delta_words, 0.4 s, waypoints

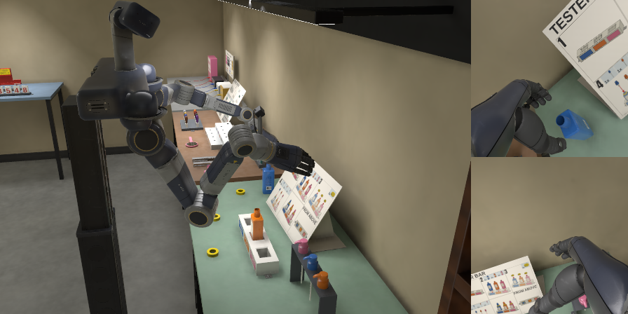R 167 504 1203, 19 61 77, 97 0 -25, 96, tips 15 -12 123, 21 106 124, 4 106 125, -13 107 122, -28 104 102. L 153 759 1856, 0 100 0, -100 0 -7, 71, tips 15 -3 125, 21 -90 125, 4 -89 126, -12 -90 122, -27 -91 109. Base. Camera 1797, 0 38 93, 100 1 0

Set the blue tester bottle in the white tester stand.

R right 0t500500500 L left 1 down 83 near 1 open 1t500501500i500499500m500500500r500500500l500499500 B500500500
